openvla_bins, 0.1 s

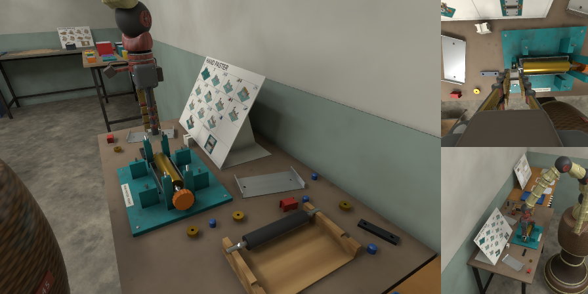R -195 -60 720, 4 87 48, 44 42 -79, 20. Base. Camera 433, -3 -87 -49

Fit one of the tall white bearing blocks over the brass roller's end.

128 135 132 128 128 128 19 128 128 128
